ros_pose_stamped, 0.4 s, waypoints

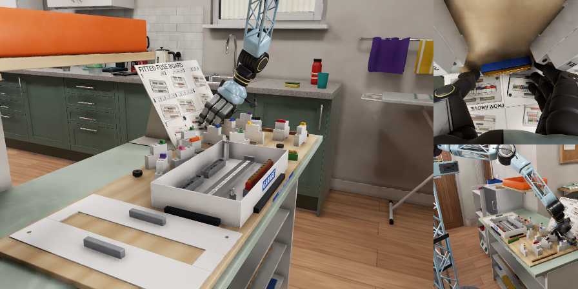R 490 -761 44, 45 -15 -88, 53 84 13, 109, tips 0 -67 176, 30 66 178, 0 65 179, -30 65 178. Camera 584 564 352, -7 -96 -29, -100 7 2
pose: {position: {x: 0.4896, y: -0.7613, z: 0.0439}, orientation: {x: 0.282, y: 0.928, z: -0.005, w: 0.244}}
gripper: {position: 0.1087}
thumb: {thumb_x: 0.0000, thumb_y: -0.0671, thumb_z: 0.1756}
index: {index_x: 0.0303, index_y: 0.0656, index_z: 0.1780}
middle: {middle_x: 0.0000, middle_y: 0.0649, middle_z: 0.1785}
ring: {ring_x: -0.0303, ring_y: 0.0654, ring_z: 0.1779}

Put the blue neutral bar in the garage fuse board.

pose: {position: {x: 0.4901, y: -0.7609, z: 0.0415}, orientation: {x: 0.282, y: 0.928, z: -0.001, w: 0.244}}
gripper: {position: 0.0918}
thumb: {thumb_x: 0.0000, thumb_y: -0.0479, thumb_z: 0.1751}
index: {index_x: 0.0303, index_y: 0.0506, index_z: 0.1779}
middle: {middle_x: 0.0000, middle_y: 0.0654, middle_z: 0.1784}
ring: {ring_x: -0.0303, ring_y: 0.0655, ring_z: 0.1774}
